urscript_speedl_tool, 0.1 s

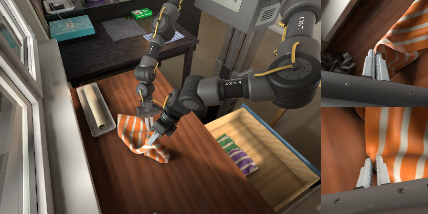R -65 789 537, 8 85 -52, -94 -11 -31, 10. L -42 610 349, -51 82 -26, 40 49 77, 2. Camera 1606, -1 76 65, 100 1 0

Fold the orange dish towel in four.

speedl(in_tool([0.000, 0.000, 0.000, 0.00, 0.00, 0.00]), a=5) # right
rq_move(232) # right
speedl(in_tool([0.000, 0.000, 0.000, 0.00, 0.00, 0.00]), a=5) # left
rq_move(255) # left
